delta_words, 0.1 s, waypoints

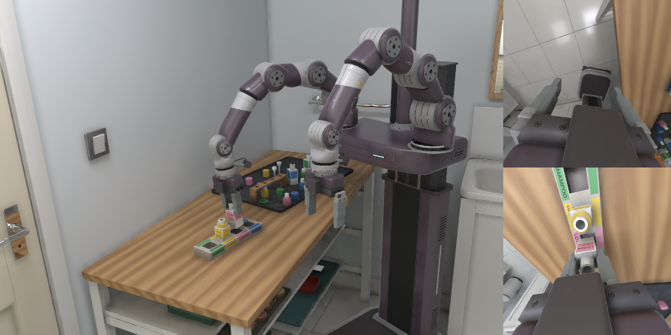R -94 633 1432, 11 99 1, -76 8 65, 36. L 166 530 1127, 0 100 0, -58 0 82, 94. Base. Camera 742, -2 32 95, 100 5 0

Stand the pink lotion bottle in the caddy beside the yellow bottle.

R right 1 down 12 tipaway 0 close 5 L away 1 tipaway 0 B500500500
